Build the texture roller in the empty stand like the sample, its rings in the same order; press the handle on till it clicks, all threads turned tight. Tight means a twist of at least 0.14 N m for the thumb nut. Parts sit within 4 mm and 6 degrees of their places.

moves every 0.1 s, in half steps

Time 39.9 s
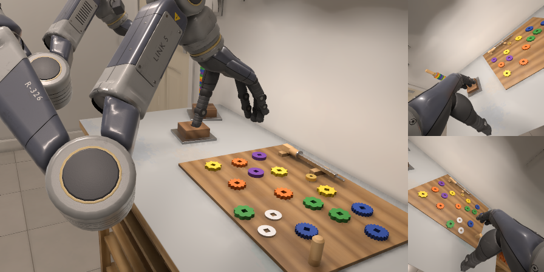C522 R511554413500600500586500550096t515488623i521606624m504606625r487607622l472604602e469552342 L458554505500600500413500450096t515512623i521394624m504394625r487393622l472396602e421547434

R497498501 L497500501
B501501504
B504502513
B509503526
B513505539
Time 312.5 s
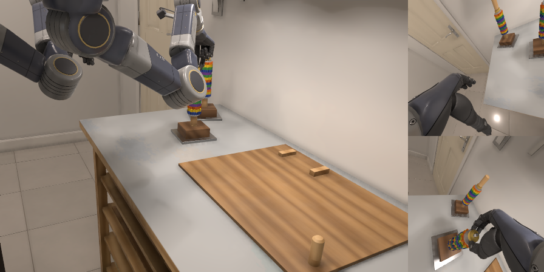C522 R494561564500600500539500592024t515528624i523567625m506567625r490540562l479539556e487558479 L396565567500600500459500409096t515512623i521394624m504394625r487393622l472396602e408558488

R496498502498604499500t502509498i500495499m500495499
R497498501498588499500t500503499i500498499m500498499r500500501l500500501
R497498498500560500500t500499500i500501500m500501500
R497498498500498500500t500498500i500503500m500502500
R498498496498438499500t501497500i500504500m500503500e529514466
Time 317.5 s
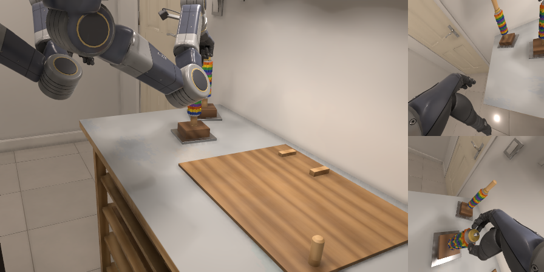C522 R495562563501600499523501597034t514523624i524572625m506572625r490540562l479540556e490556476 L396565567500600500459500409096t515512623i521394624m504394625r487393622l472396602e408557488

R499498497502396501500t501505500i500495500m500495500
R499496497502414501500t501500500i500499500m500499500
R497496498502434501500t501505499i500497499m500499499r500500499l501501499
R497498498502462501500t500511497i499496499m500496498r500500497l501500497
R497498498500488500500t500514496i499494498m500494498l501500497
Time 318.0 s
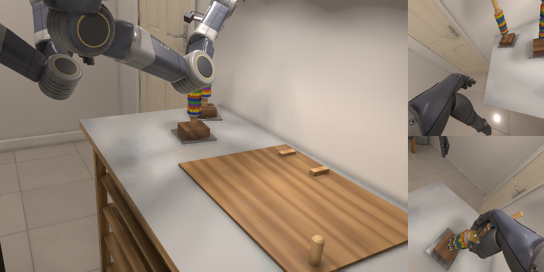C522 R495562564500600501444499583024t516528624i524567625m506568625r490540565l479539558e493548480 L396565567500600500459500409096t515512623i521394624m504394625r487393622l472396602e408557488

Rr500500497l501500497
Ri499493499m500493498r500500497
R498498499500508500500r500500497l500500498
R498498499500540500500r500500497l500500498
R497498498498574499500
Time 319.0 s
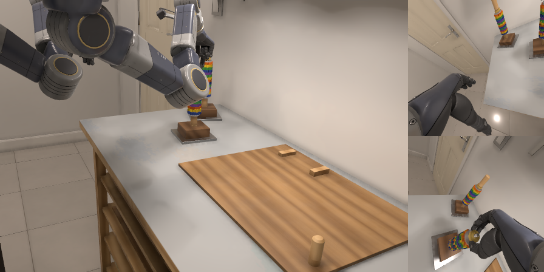C522 R494562564500600500548500588023t514529624i524566625m507567625r490541557l479540552e489557478 L396565567500600500459500409096t515512623i521394624m504394625r487393622l472396602e408558488

R497498501500604500500t502510498i500496499m500495498r500501499
R497498501498588499500t500503499i500498499m500498499r501500500
R497498501498560499500t500499500i500501500m500501500l500499501
R497498498498498499500t500498500i499502500m500502500r500499501e504492500
R498498496498438499500t501497500i499504500m500503500
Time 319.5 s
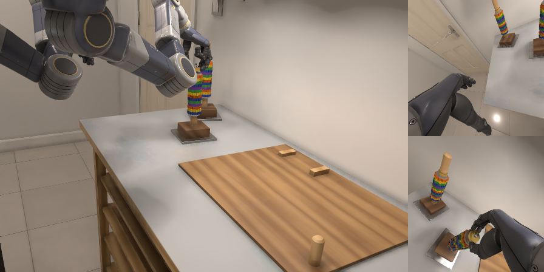C522 R494562565500600500588500547027t513527624i524568625m507569625r491541557l478540552e483553487 L396565567500600500459500409096t515512623i521394624m504394625r487393622l472396602e408558488

R500500493500408500500t500497500i500504500m500504500
R499500495499396502500m500502500
R499498497499392502500t500498500r500500501l501500501
R499498497502392501500t502504500i500496500m500496500r500500508l501499507
R499498497502394501500m500495500
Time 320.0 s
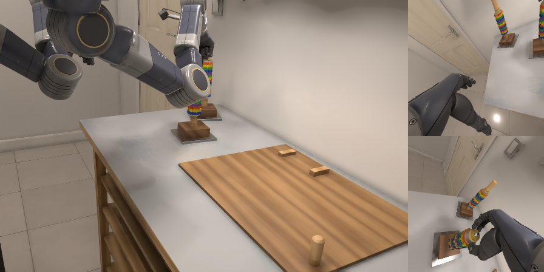C522 R494562564500600499512501599032t514524624i524571625m507571625r491540560l479539555e491557476 L396565567500600500459500409096t515512623i521394624m504394625r487393622l472396602e408558488

R499496497502396501500i500496500m500495500
R498496499502412501500t500498500m500498500e514456515
R498498499502440501500t500504499
R497498498500502500500t500510498i499496499m499497499r499500497l500500498
R495498497500562500500t500514497i499494499m499495498
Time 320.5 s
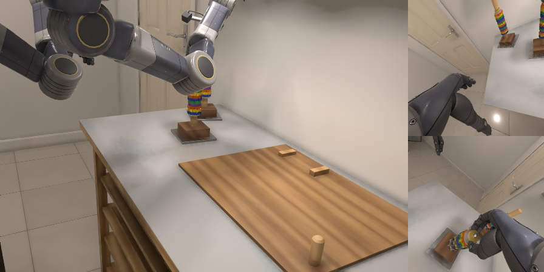C522 R495562564500600500451500587026t515527624i524567625m507568625r490541566l479539559e493550478 L396565567500600500459500409096t515512623i521394624m504394625r487393622l472396602e408558488

R497498498501594498500t501512497i499494498r500500497l501500497
R496498500501604498500t502512497i499492498m500492497r500500497
R495498501500606500500l501501497
R496498502500606500500r500500497
R496498502500608500500t503513497m500493498l500500498e473486542
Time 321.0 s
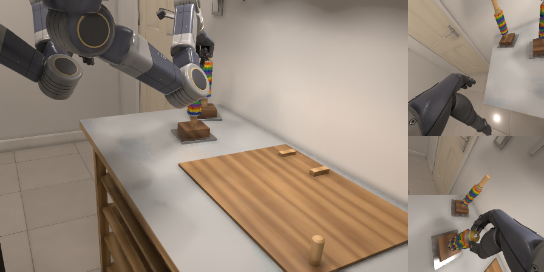C522 R494562564500600500548500588023t514528624i524566625m506567625r490540560l479540555e489557478 L396565567500600500459500409096t515512623i521394624m504394625r487393622l472396602e408558488

R497498501500604500500t502510498i499495499m500495499l500500499
R498498499498588499500t501503500i500498500m500498500r500500501
R497498498498560499500t500499500i500501500m500501500l500500501
R497498498500498500500t500498500i500502500m500502500
R499500497500438500500t500497499i500503499m500503499e529516464
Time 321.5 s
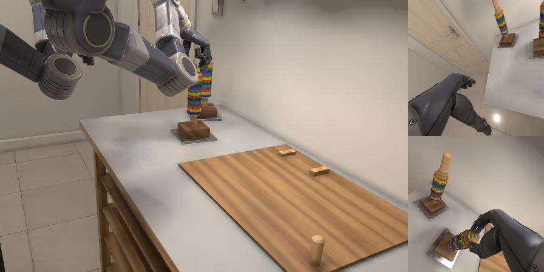C522 R494562564500600500589500546027t514526624i524568625m506569626r490540560l479540555e483553487 L396565567500600500459500409096t515512623i521394624m504394625r487393622l472396602e408558488

R500500496500406500500t500497500i500503500m500503500
R499498495500396500500m500502500
R498498496500394500500t500498500r500500501l501500501
R498498499500392500500t501504500i500496500m500496500r500500506l500499505
R499498497502392501500i500495500m500495500
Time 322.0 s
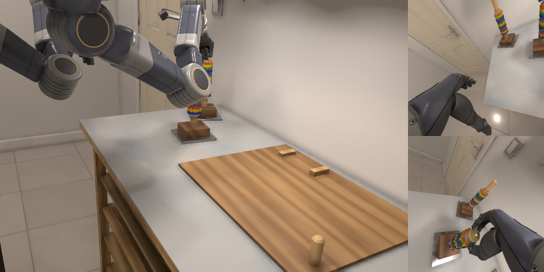C522 R494562564500600499523501597033t514523624i524571625m506571625r490540561l479539556e491556476 L396565567500600500459500409096t515512623i521394624m504394625r487393622l472396602e408557488

R499496497502396501500i500495500m500495500l500500503
R499496497502412501500t501500500i500499500m500499500r500500501
R498496499502440501500t500505499i499498499m500498499r500500499l501500499
R496498500502502501500t500511497i499496498m500496498r500500497l501500497e505498496
R496498500500562500500t500514496i499494498m500494497
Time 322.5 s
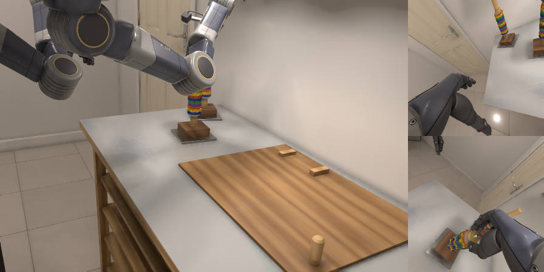C522 R495562564500600500456500590024t515527624i523566625m506567625r490540565l479539558e494550478 L396565567500600500459500409096t515512623i521394624m504394625r487393622l472396602e408558488

R497498498500594500500t501512497r500500497l501500497
R497498498501604498500t502512497i499494499m500493498r500500497
R496498500500606500500r500500497l500500498
R493498503500606500500r500500497l500500498
R496498502500606500500
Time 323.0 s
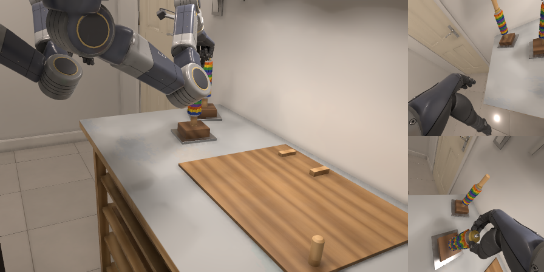C522 R494562564500600500539500592023t514528624i523566625m507567625r491540561l479539555e489556478 L396565567500600500459500409096t515512623i521394624m504394625r487393622l472396602e408558488

R497498501500604500500t502509498i500496499m499495498l500500499
R497498501498588499500t500503500i500499500m500498500r500500501e469470551
R496498500498560499500t500499500i500501500m500501500l500500501
R498498496498498499500t500498500i500502500m500502500
R498498496498438499500t501497500i500503500m500503500
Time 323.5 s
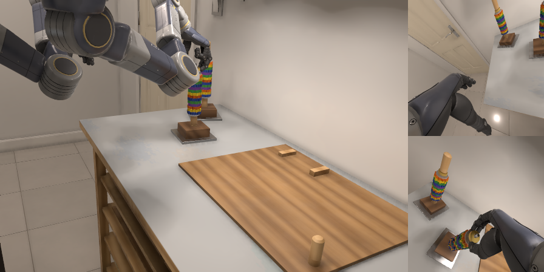C522 R494562564500600500588500547027t514526624i524567625m507569625r491540561l479539554e484552487 L396565567500600500459500409096t515512623i521394624m504394625r487393622l472396602e408558488

R500498496500408500500t500497500i500503500m500503500
R500500496500396500500e535516449
R499498497500394500500i500502500r500500501l500500501
R498498496502394501500t501504500i500496500m500495500r499500505l500500505
R499498497502392501500
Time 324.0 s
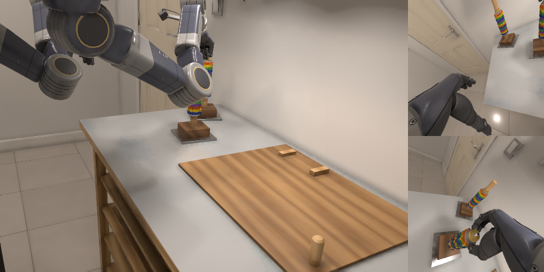C522 R494562564501600499523501597033t514524624i524571625m507572626r491540561l479539555e492556475 L396565567500600500459500409096t515512623i521394624m504394625r487393622l472396602e408557488

R499498497502396501500t501504500i500495500m500494500
R498498499502412501500t501501500i500499500m500499499
R497498501502440501500t500506498i499498499m500497498r500500499l501500499
R497498498500502500500t500512497i499495499m500496498r500500497l501500497
R495498497500562500500t500513496i499494498m500495498
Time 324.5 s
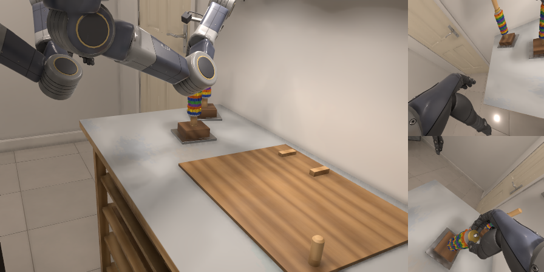C522 R495562564500600500456500590024t515528624i524567625m507567625r490540564l479539558e494550477 L396565567500600500459500409096t515512623i521394624m504394625r487393622l472396602e408558488

R495496497500592500500i499493498m500494498r500500497l501500497e496532479
R496496500500604500500t502512497m499493498r500500497
R496498502500606500500l501501498
R495498501500606500500r500501497l500500498
R495496501500608500500
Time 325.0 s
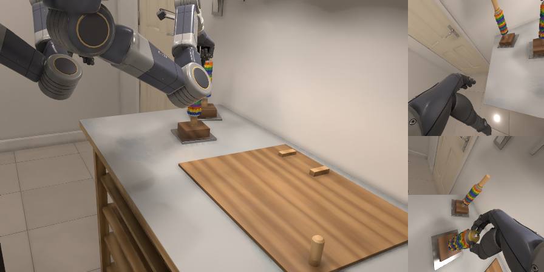C522 R495562564500600500539500592023t514528623i524566625m506566625r490540560l479540555e490556477 L396565567500600500459500409096t515512623i521394624m504394625r487393622l472396602e408557488

R496496502498604499500t501509498i499495499m500495499r500500498l500500499e467474555
R497496501498588499500t500503500i500498500m500498500r500500501
R498496499499566497500t500499500i500501500m500501500l501500501
R498498499500536500500t501498500i500502500m500502500
R497498498500512500500t501497500i500504500m500503500r500500501
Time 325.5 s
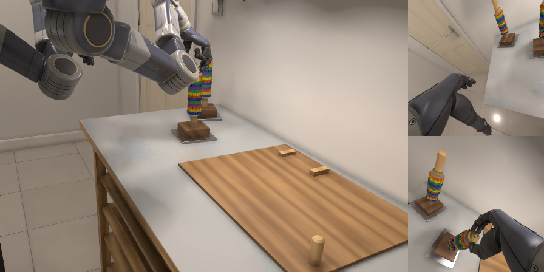C522 R494562564500600500594500535027t513526624i524568625m506568625r490540560l479539554e483551488 L396565567500600500459500409096t515512623i521394624m504394625r487393622l472396602e408558488

Rm500503500
hold
Rt500499500i500501500m500502500r500500501l500500501
Rt501498500i500501500r500500502l500500503
R500500500i500501500r500499503
Ri500501500r500500502l500500503
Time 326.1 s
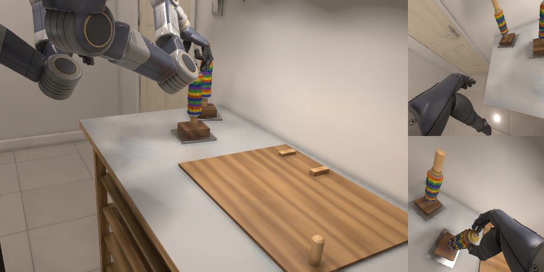C522 R494562564500600500594500534034t515523624i524571625m506572626r490540563l479539557e482551489 L396565567500600500459500409096t515512623i521394624m504394625r487393622l472396602e408558488

R499500497r500500502
Rt500499500r500500502l500500502
hold
Rr500500502
R497500498500480500500
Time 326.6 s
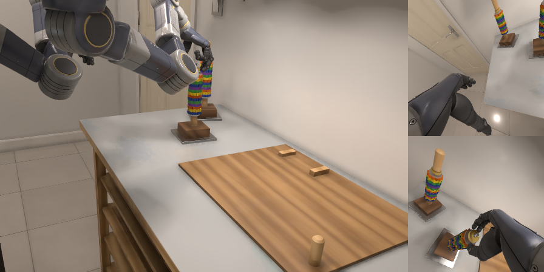C522 R494562564500600500593500536035t515522624i524572625m506572626r490540566l479539560e482551489 L396565567500600500459500409096t515512623i521394624m504394625r487393622l472396602e408558488

R497500498500442500500
R499498497500414500500e539522451
R500496496500400500500
R500496496500394500500
R498498496502394501500
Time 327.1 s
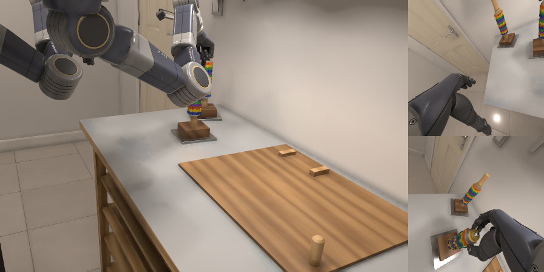C522 R495562564501600499532501595035t515522624i524572625m506572626r490540566l479539560e491556477 L396565567500600500459500409096t515512623i521394624m504394625r487393622l472396602e408558488

R498498499502394501500t500504501i500495500m500495500
R498498499502394501500
R499496497502404501500t500504500i500495500m500494500
R499496497502422501500i500499500m500499500
R498496499502470501500t501507499i500497500m500497499r500501499l500500499e504478509
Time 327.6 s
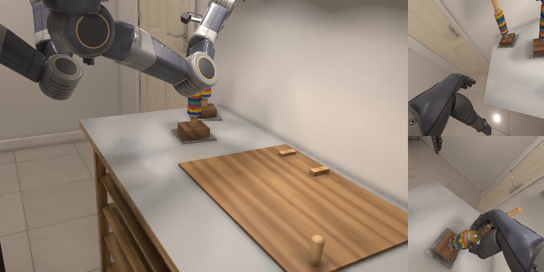C522 R495562564500600500451500587026t515525624i524567625m506567626r490540566l479539560e494549478 L396565567500600500459500409096t515512623i521394624m504394625r487393622l472396602e408558488

R496498500500536500500t501512498i499495499m500495498r500500497l501500497
R497500498498580499500t501515496i499493498m500493497
R497498498500600500500t502513496i499493498r500500497l501501497
R496498500501606498500t502514496i499491498m500491497r500500497
R495498501501606498500r500500497l500500498
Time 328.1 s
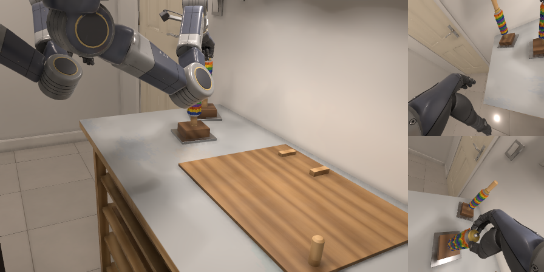C522 R495563564500600500520500598023t514528624i524566625m506566625r490540562l479540556e492556475 L396565567500600500459500409096t515512623i521394624m504394625r487393622l472396602e408558488

R493498503500606500500r500500497l500500498e477490538
R496498502500608500500
R497498501498598499500t501507499i499496499m500496499r500500499
R497498501498578499500t500501500i500501500m500501500r500500501l500500501
R497498498498530499500t500499500i500502500m500502500
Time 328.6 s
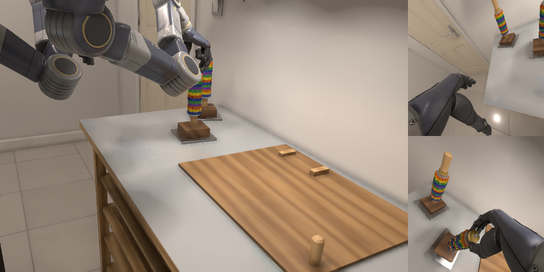C522 R494562564500600500591500541025t513527624i524567626m506567626r491540560l479540554e484552487 L396565567500600500459500409096t515512623i521394624m504394625r487393622l472396602e408558488

R497498498500464500500t501498500i500503500m500503500
R500500496500420500500t501496500i500503500m500503500r500500501e536520452
R500498496500400500500t501495500i500505500m500504500r500500502l500500501
R498498496500394500500i500503500l500500502
R498498496500394500500r500500502l500500503
